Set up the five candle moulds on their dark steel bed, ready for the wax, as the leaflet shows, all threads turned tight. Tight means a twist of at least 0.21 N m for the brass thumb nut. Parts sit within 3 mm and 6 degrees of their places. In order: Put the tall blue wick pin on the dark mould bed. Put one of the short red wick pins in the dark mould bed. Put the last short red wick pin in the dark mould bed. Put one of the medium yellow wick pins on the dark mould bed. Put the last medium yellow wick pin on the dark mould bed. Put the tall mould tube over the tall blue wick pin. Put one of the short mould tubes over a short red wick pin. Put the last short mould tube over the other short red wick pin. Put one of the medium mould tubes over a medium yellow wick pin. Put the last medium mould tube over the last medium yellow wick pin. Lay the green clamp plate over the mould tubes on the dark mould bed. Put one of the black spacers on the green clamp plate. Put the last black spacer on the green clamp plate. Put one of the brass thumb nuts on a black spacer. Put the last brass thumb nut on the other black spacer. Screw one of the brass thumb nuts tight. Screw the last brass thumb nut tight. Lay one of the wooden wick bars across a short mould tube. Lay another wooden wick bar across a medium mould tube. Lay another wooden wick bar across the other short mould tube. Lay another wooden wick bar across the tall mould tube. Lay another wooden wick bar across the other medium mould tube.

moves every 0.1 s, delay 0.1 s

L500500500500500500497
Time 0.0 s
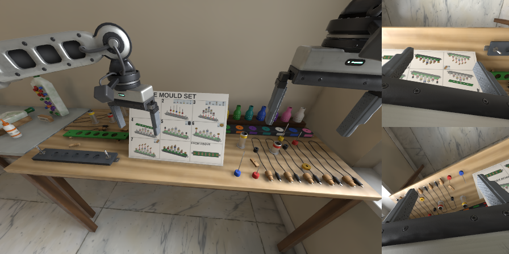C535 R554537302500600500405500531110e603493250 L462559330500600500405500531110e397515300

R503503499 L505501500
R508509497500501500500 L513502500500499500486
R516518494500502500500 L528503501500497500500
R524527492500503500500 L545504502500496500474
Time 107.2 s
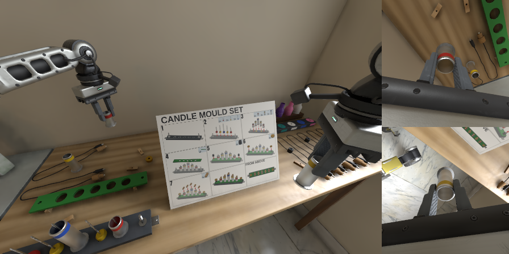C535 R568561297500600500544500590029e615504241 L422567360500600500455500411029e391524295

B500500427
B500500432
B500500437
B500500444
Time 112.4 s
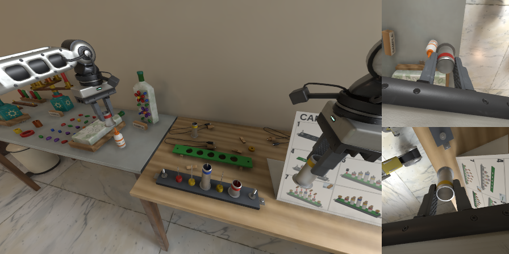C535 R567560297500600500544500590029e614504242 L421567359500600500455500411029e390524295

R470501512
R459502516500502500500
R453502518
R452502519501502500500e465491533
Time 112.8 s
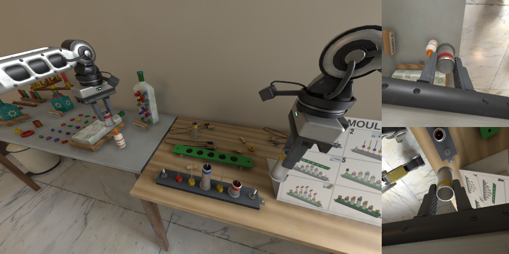C535 R553561303500600499547501589029e607501252 L421567359500600500455500411029e390524295

R452502520501502500500e462492531
R453503519501502501500e461496529
R458510517500502501500
R466516513
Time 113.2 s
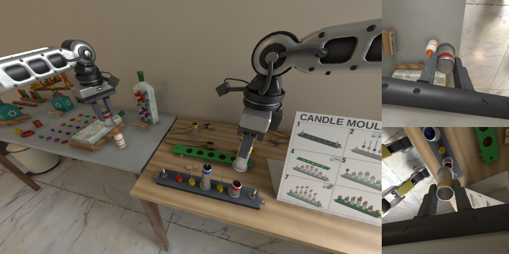C535 R532563311500600500549500587029e591498267 L421567359500600500455500411029e390524295

R481518508501501500500
R494517503
R500511500
hold
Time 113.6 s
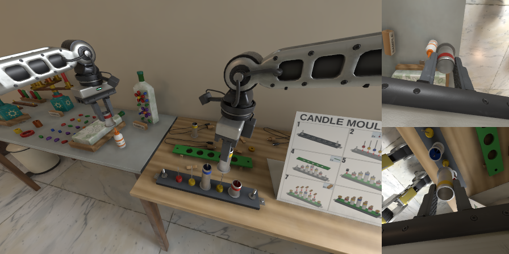C535 R525570314500600500550500586029e583501273 L421567359500600500455500411029e390524295

hold
hold
R501508500
R501518500
R501531500
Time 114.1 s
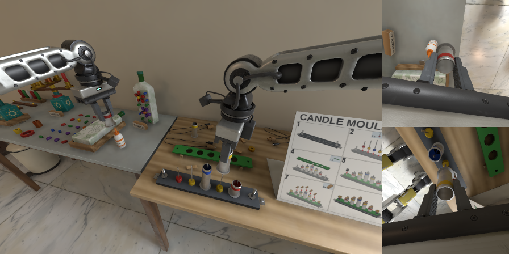C535 R525572315500600501550499587029e583502274 L421567359500600500455500411029e390524295

R500540500
R499542500
R500536500
R501525500e498509504
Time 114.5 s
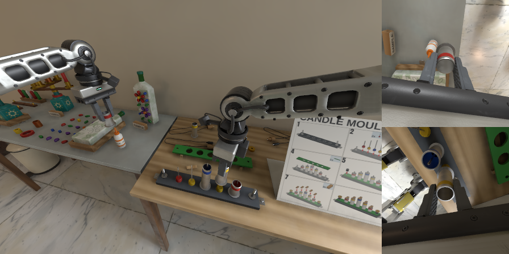C535 R525588314500600500550500587029e582510277 L421567359500600500455500411029e390524295

R500514500
R500509500
R500509500
R500508500
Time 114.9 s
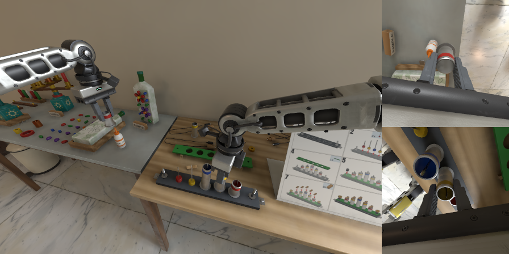C535 R525596315500600501550499587029e581513279 L421567359500600500455500411029e390524295

R500506500
R500504500
hold
hold
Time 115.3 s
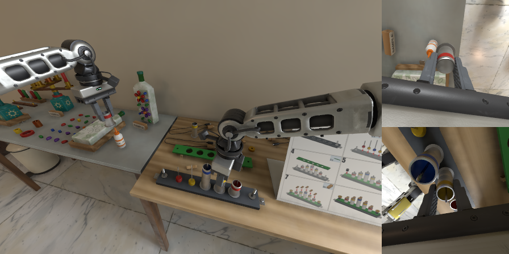C535 R525599315500600500550500587029e581515280 L421567359500600500455500411029e390524295

R500501500500500500512
hold
hold
hold
R500495500
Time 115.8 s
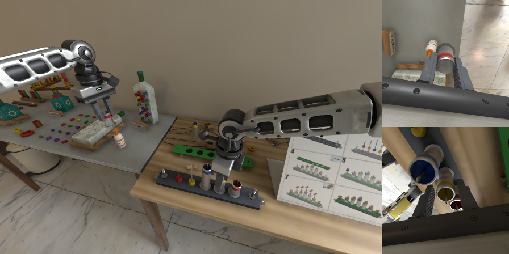C535 R525599314500600500550500587041e581515280 L421567359500600500455500411029e390524295

R500487500
R500475500 L504500498
R500461500500501500500 L510501495
R502458504500509500503 L520502490500501500500
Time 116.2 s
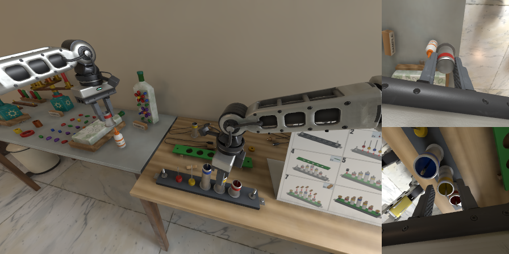C535 R525593314500600501550500586041e582512278 L422567359500600500455500410029e390524295

R504464510499523500500 L533504483
R506475514499533500504 L544505478500501500500
R507486516500536500500e493489498 L550506475
R507494516500537500503e493492499 L553506473499501499500
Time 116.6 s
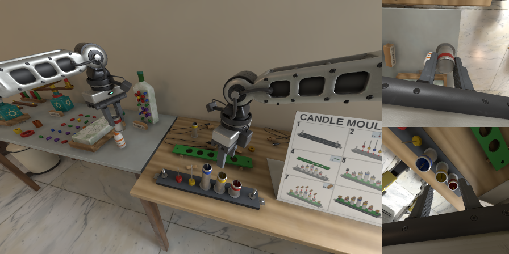C535 R527578318500600500574500567047e582505275 L435568352499600501454500411029e391524296

R507498516500537500500e493496501 L554506473499502499500
R507499517500537500503 L554507473
R507499517500537500500 L553507473500501499500e524490519
R507499516500537500503 L553506473500501499500
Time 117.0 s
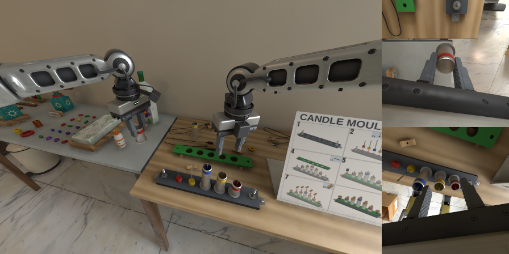C535 R530576326500600500599500517053e579503276 L459571340500600500452500412029e397522302

R507499516501537499500 L553506473500502500500
R507499516500538499503 L549510475
R507499516500537500500 L541517480499501499500
R507499516500537500504 L527520487
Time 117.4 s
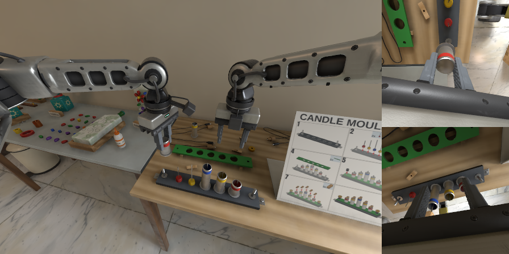C535 R533575333500600500592500460059e575502277 L482575328499600500451500413029e411518311

R507499516500537500500 L511519494e509502505
R507499516501537500503 L502513499e501501501
R507499516501537500500 L499506501e500502500
R506499516500537500503 Le500502500
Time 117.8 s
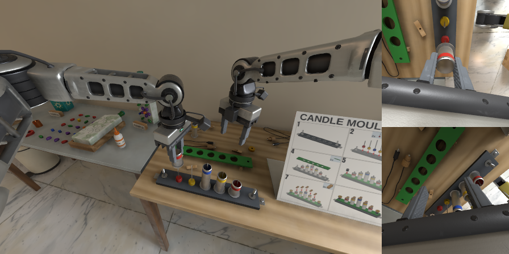C535 R536575340500600500555500417066e571503279 L489583324500600500450500413029e417519315

R506499516500537500500e492510506
R507499515500536500500e494511506
R506499514500532500500e495513506
R504499510500523499500e496511505
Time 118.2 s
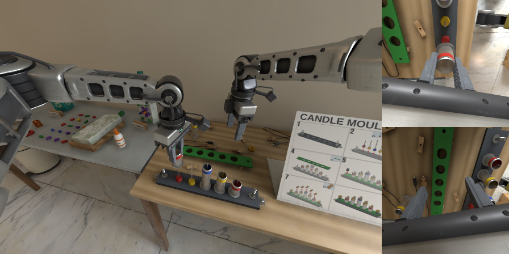C535 R539574347500600500502500400069e567507281 L488583324500600500450500413029e417520315

R502500504500510500500e498504502
R501500501500502500503
R500500500
hold
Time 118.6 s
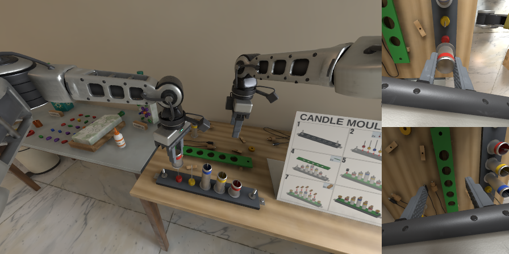C535 R540574349500600500481500402070e566510283 L488583324500600500450500413029e417520315

hold
hold
L500506500
L500515500
